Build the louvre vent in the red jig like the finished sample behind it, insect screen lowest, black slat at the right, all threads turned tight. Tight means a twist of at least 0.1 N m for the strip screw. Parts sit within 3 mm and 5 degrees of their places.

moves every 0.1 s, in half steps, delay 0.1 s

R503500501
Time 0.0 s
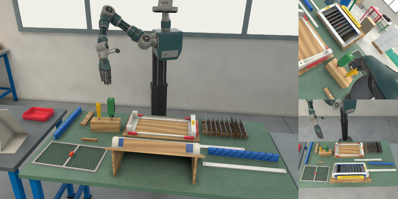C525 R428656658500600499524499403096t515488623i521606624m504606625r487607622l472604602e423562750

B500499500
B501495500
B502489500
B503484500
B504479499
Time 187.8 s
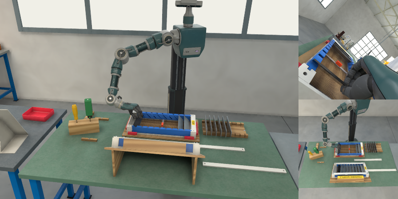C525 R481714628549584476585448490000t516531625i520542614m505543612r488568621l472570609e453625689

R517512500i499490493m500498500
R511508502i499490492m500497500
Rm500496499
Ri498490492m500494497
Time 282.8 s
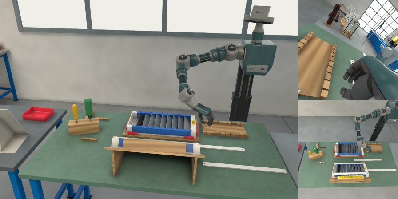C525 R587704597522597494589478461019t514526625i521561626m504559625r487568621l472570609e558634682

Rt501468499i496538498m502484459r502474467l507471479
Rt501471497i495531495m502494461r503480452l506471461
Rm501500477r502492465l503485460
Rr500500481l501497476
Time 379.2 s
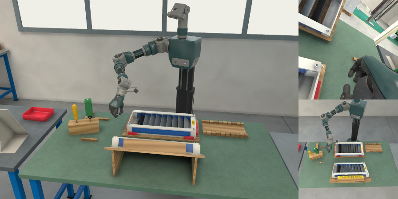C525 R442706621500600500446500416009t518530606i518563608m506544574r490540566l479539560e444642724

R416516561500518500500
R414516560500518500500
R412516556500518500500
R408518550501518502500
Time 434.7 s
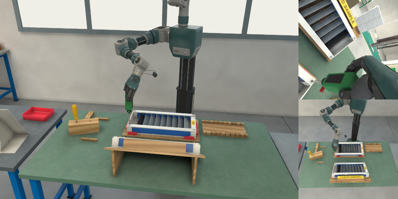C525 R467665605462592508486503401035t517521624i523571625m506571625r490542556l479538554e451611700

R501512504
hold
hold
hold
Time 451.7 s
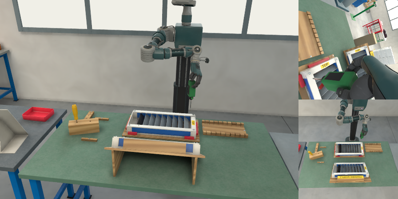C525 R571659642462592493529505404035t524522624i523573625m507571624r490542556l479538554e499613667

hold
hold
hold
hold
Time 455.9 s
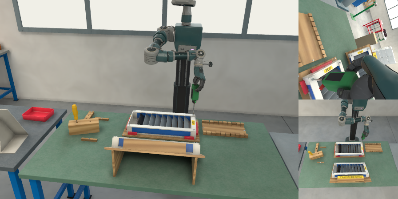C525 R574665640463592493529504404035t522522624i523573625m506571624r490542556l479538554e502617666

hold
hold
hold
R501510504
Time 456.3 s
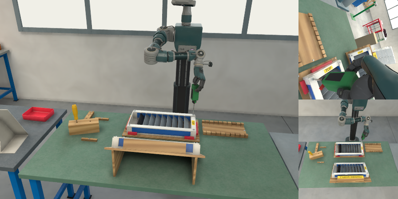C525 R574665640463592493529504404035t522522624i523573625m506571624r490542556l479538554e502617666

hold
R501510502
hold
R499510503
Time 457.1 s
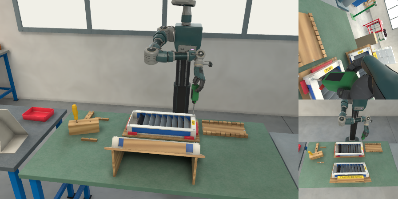C525 R574665640463592493529504404035t522522624i523573625m506571624r490542556l479538554e502617666

R501510502
R499512503t506538485
Rt510539484i498482495
hold
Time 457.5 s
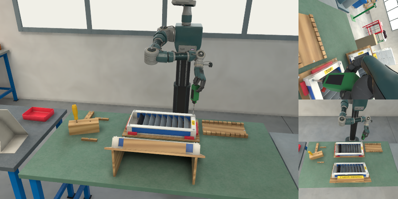C525 R575666640463592491531503405036t513521624i524571625m508573624r490542556l479538554e502617666

Rt514539485i497483496m498485496
hold
Rt515539485
hold
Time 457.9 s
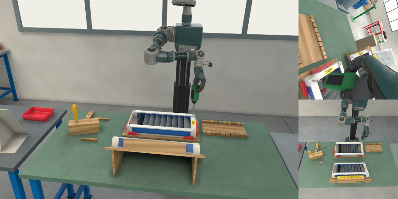C525 R575666640463593491531503405036t513521624i524571625m507573624r490542556l479538554e502617667

hold
R495504504
R495496504
R495496504
hold
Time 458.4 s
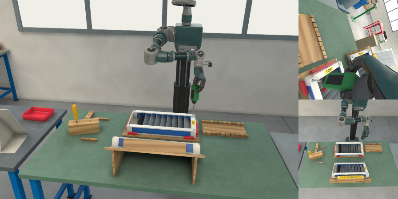C525 R575666640463593491532504405036t514521624i524571625m507574624r490542556l479538554e501617667

hold
R497498503501496504500
R497496503501484504500
R497496503503480501500
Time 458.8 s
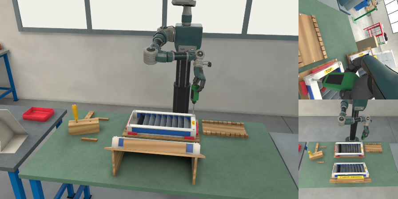C525 R574665640463592489538504408036t516522624i524572625m507574624r490542556l479538554e500616667

R497498503503478501500e477488507
R499498503501478502500
R499498503501478502500
R500496504500480500500
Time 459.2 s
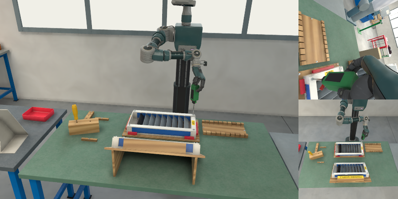C525 R574665640465592483553505416035t522522624i523573626m506572624r490542556l479538554e494614669

R501494502500482500500
R503492501500486500500t503537486
R503492501500488500500t501536486
R505492502499490498500t499536486
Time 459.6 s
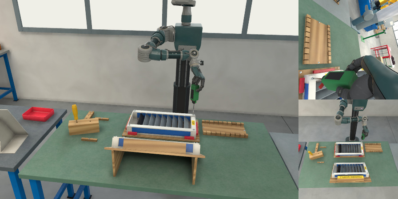C525 R573665640467592480563505422035t526524624i523575626m506572625r490542556l479538554e491613670

R503490503497492499500t499535486
R503494503
R501498502500498500500
R503500501
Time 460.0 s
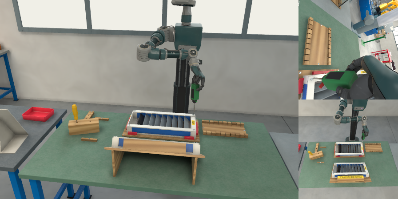C525 R574664640468592478566504425035t526524624i522575626m506572625r490542556l479538554e490613670

hold
hold
hold
R501466502e497474497
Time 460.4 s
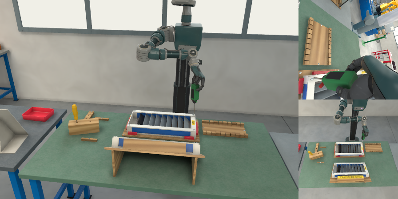C525 R574664639469592478566505425035t526524624i522575626m506572625r490542556l479538554e490613670

R492440501
R454444496498504501500
R414474492501506502500
R388492486501508502500
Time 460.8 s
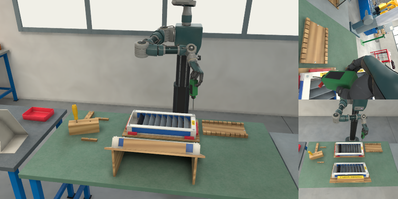C525 R565655638468592478564505424035t526524624i522575626m506572625r490542556l479538554e481607674

R384496486500508500500e407486571
R386500487501508502500e413484575
R391498488501508502500
R393500487501508502500
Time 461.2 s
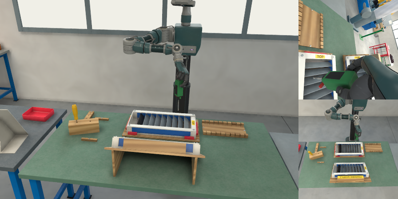C525 R540655635466592481560505420035t526524624i522575626m506572625r490542556l479538554e463604689

R390498486501508502500
R386498487501508502500
R386498487500508500500e451488585
R388500486500508500500e459488579
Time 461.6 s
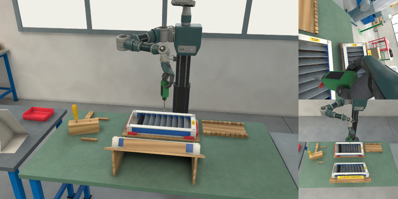C525 R516656632465592483556506417035t526524624i522575626m506572625r490542556l479538554e451603706

R389498484500508500500e467488572
R390498486501508502500e473490566
R388498486501508502500
R388498486500508500500
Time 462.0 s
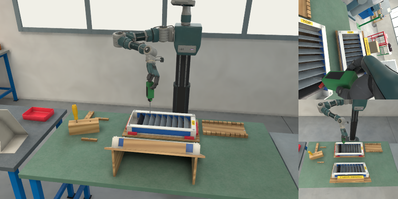C525 R493656629463592486551507414035t526524624i522575626m506572625r490542556l479538554e446601720

R388498486500508500500
R388498486499508503500
R388498486499506503500
R388498486500506500500
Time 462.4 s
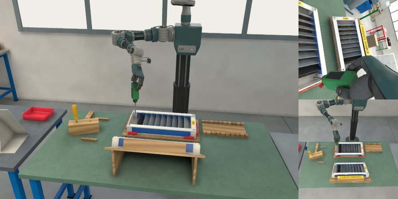C525 R469656626462592487546507412035t526524624i522575626m506572625r490542556l479538554e443601728

R388496486500508500500
R388496486501508502500
R388496486501508502500e500496494
R388498486501508502500e502496489
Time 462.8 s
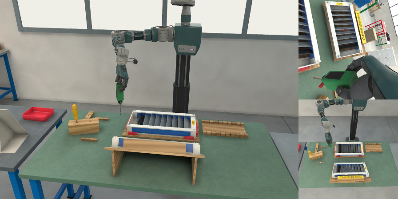C525 R445656622462592490542508409035t526524624i522575626m506572625r490542556l479538554e443600729

R390496486499508503500e504502482
R390496486498508501500e505504474
R388498486498508501500
R388496486501508502500
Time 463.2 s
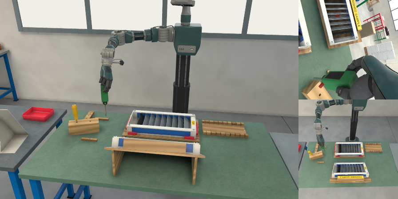C525 R421657619461592492536507407035t526524624i522575626m506572625r490542556l479538554e444601725

R395498488501508502500
R417496490
R445496495499504503500
R474494499
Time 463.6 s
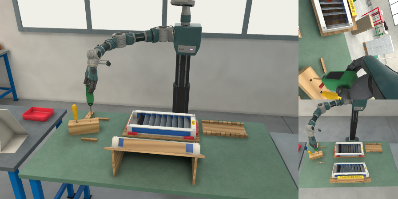C525 R402657617461592494533508406035t526524624i522575626m506572625r490542556l479538554e447603715

hold
hold
hold
hold
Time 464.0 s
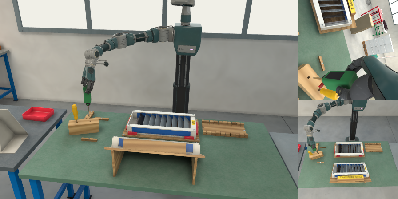C525 R401657616460592494532508406035t526524624i522575626m506572625r490542556l479538554e448603714

hold
hold
R508494504
hold
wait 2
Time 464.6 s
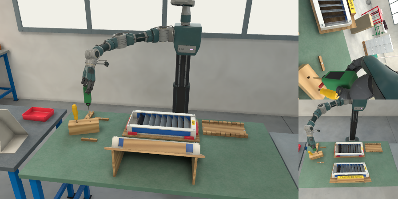C525 R401657616460592494532508406035t526524624i522575626m506572625r490542556l479538554e448603715

R504514505501500497500
R501532504503500497500
R501538502503500497500
R503530501
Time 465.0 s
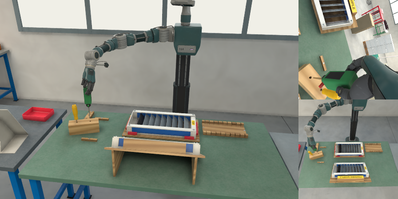C525 R401661617462592495532509406035t526524624i522575626m506572625r490542556l479538554e449605712

R505522502
R506516504
R506508504
hold
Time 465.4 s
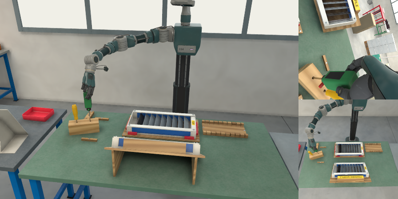C525 R401667616462592495532509406035t526524624i522575626m506572625r490542556l479538554e449607711

hold
R503498503
R503502503
R503518503
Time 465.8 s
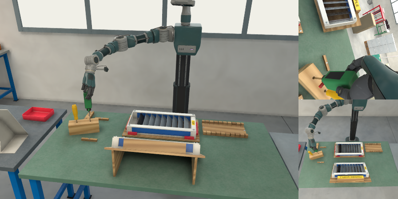C525 R401667616462592495532508406034t526524624i522575626m506572625r490542556l479538554e449607711

R505540502
R504560505e512524476
R503550501500500500500e515522477
R506534504e512520481
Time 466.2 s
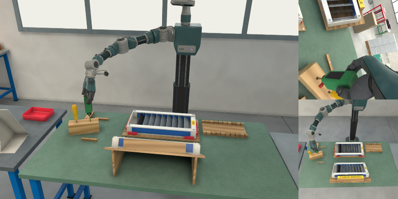C525 R400677616462593496532509406034t526524624i522575626m506572625r490542556l479538554e451611708

R508520505e510518486
R506504504
R506498504
hold
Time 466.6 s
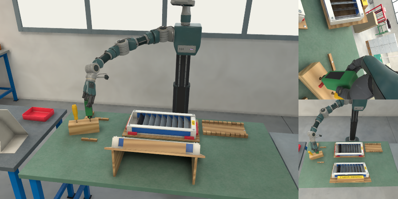C525 R401680616462593496532509406034t526524624i522575626m506572625r490542556l479538554e452613708

hold
R506498504
R506500504
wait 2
R503502503t499527491i499484496m500489496
Rt500509498i500494499m500496499
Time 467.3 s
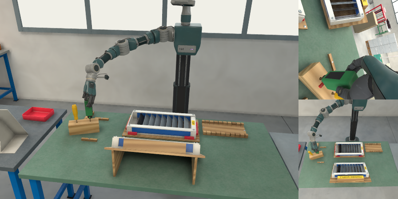C525 R401680616462592496532509406034t526524624i522575626m506572625r490542556l479538554e452613707

Rt500499500i500501500m500501500
Rt500499500m500501500
Rt501499500i500502500m500502500
Rt501499500i500503500m500502500
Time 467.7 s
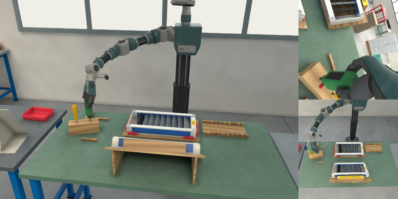C525 R401681616462593496532509406039t525521624i522576626m506573625r490542556l479538554e452613707

Rt499494500i500506500m500506500r500499501l500500501
Rt494491500i501505500m500509500r500497503l500501503
Rt492494500i501501500m500506500r500499506
Rt493498500m500501500r500499505l501501503
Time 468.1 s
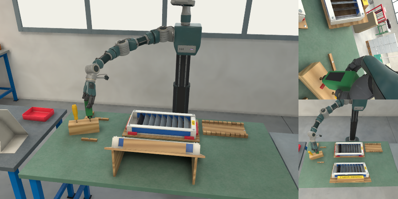C525 R401681616462593496532509406052t522514624i523582626m506581625r490540558l478538556e452613707

Rt495500500m500498500
Rr500500502l500500502
Rr500500502
Rr500500502
Rr500500502
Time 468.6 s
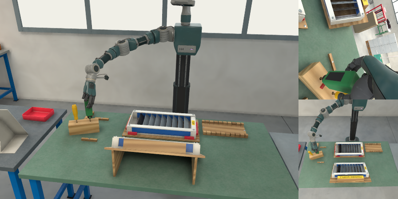C525 R401681616462592496532509406052t516513624i523581626m506580625r490540565l478539559e452613707

Rr500500502
hold
R506496504
hold
hold
R506496504
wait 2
R506476504
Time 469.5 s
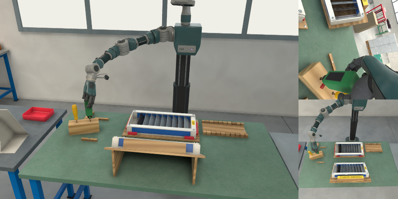C525 R401681617462592496532509406052t516513624i523581626m506580625r490540566l478539559e452613708

R506456504
R504440505
R505436509
R506424517
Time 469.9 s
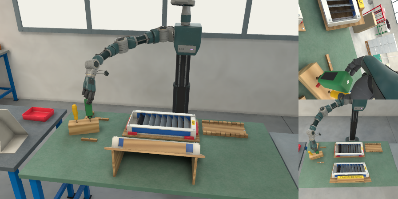C525 R401670617462592496532509406052t516513624i523581626m506580625r490540566l478539559e450608711

R508416527
R508426527
R506448521e493474520
R506474511e498484505
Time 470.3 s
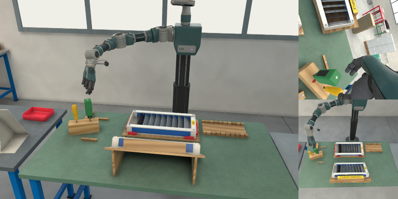C525 R401657621462592495532509406052t516513624i523581626m506580625r490540566l478539559e446602719

Re501494497
R505498502
hold
hold
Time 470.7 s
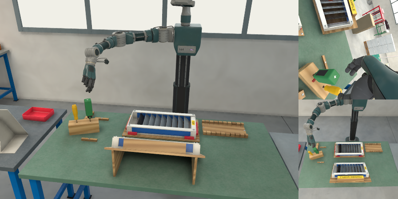C525 R402655622462592496532509406052t516513624i523581626m506580625r490540566l478539559e446601719

hold
R523518500497502503500t499494500i500506499m500506500
R544542497495506508500t499489500i500511499m500512500
R563568496492508512500t500484500i500516500m500516500
